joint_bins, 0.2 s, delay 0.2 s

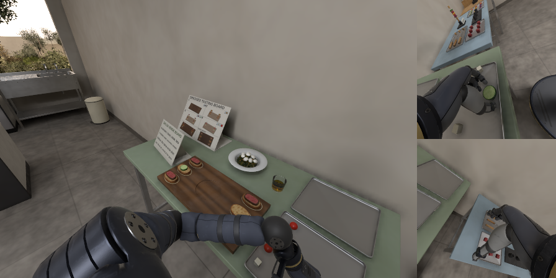R joints 100 65 -77 120 -106 86 -125, 500 -260 313, 0 0 -100, 100 0 0, 96, tips 15 -12 123, 21 106 124, 4 106 125, -13 107 122, -28 104 102. L joints 25 31 -45 118 56 -74 -9, 387 32 24, -13 -6 -99, -39 92 0, 33, tips 15 -14 124, 15 -80 125, 7 -44 74, -10 -40 66, -22 -39 59. Torso joints 733. Base. Camera 107 70 619, 54 67 -51, 78 -63 0

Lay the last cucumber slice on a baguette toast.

128 128 128 128 128 128 128 255 128 128 128 128 128 128 128 128 128 128 128 128 128 128 128 128 128 128 128 128 128 128 57 128 125 128 128 132 128 128 128 128 128 128 128 128 128 128 128 128 128 128
